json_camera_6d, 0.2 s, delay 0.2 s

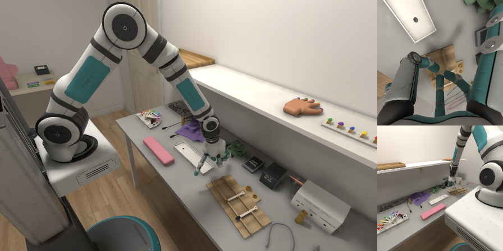R 135 170 841, 24 76 61, 74 27 -62, 14, tips 0 -15 132, 112 -37 129, 9 12 133, -9 12 133, -112 -37 129. Base. Camera 745, 4 -82 -57
{"arm": {"position": [0.135, 0.170, 0.841], "rotation": [0.635, -0.594, 0.495, 0.736, 0.270, -0.621], "gripper": 0.014, "thumb": [0.000, -0.015, 0.132], "index": [0.112, -0.037, 0.129], "middle": [0.009, 0.012, 0.133], "ring": [-0.009, 0.012, 0.133], "little": [-0.112, -0.037, 0.129]}, "base": [0.000, 0.000, 0.000]}

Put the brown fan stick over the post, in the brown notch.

{"arm": {"position": [0.192, 0.252, 0.806], "rotation": [0.832, -0.339, 0.440, 0.554, 0.461, -0.693], "gripper": 0.015, "thumb": [0.000, -0.015, 0.132], "index": [0.113, -0.037, 0.129], "middle": [0.010, 0.013, 0.133], "ring": [-0.009, 0.012, 0.133], "little": [-0.112, -0.037, 0.129]}, "base": [0.000, 0.000, 0.000]}
